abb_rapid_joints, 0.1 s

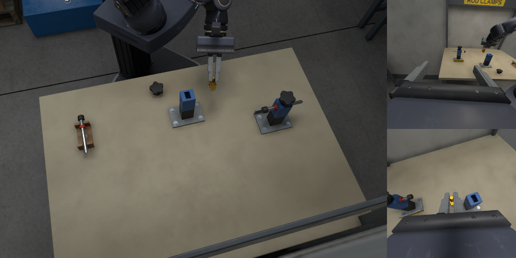R joints 17 15 31 119 95 -71 117, 450 -339 219, 38 -65 -66, -87 -50 0, 9. L joints 40 -17 -5 133 69 77 49, 339 231 326, 69 -71 -16, -72 -69 -4, 110. Torso joints 533. Base. Camera 647 -891 1074, -17 39 -90, 87 50 5
T_ROB_R: MoveAbsJ [17.5,14.7,31.1,118.7,95.4,-71.2,116.8], vmax, fine, tool0;
T_ROB_R: g_MoveTo 8.6;
T_ROB_L: MoveAbsJ [40.0,-16.9,-5.4,133.4,69.0,76.6,49.1], vmax, fine, tool0;
T_ROB_L: g_MoveTo 110.0;
Set_torso [532.8];
Set_base [0.0,0.0,0.0];

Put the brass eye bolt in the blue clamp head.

T_ROB_R: MoveAbsJ [17.2,15.1,30.6,118.1,96.4,-73.4,118.5], vmax, fine, tool0;
T_ROB_R: g_MoveTo 0.0;
